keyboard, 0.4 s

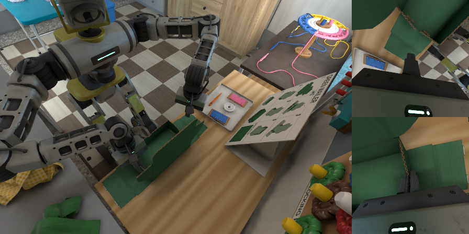R -99 669 222, 30 90 -31, -71 0 -71, 3. L 84 589 430, 0 100 0, -93 0 36, 0. Base. Camera 687, 5 82 57, 100 -6 0

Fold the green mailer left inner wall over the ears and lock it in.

L> d29 f8 w15 q16
